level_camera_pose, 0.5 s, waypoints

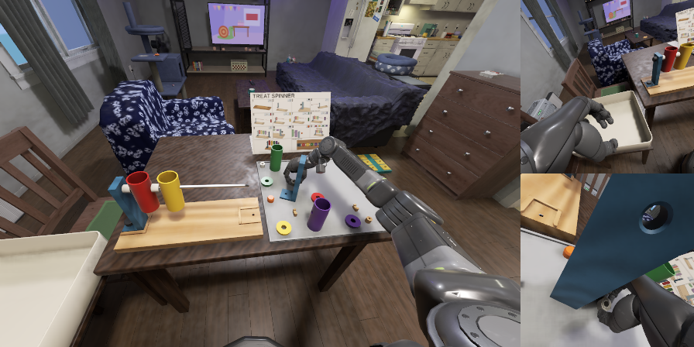R 164 554 572, 0 100 0, -92 0 38, 17, tips 15 31 124, 24 63 125, 6 63 125, -9 40 59, -21 40 53. L -587 305 -23, 32 94 13, 37 0 -93, 26, tips 15 -26 124, 24 -67 126, 6 -67 126, -10 -41 66, -21 -39 60. Base. Head -21 37. Camera 580, 2 67 75, 100 -4 0
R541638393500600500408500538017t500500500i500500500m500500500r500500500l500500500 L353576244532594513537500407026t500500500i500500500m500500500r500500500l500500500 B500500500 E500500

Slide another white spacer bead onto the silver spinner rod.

R535619398500600500411500545002t501512496i499494498m499494498r499502498l500501498 Lr500500499
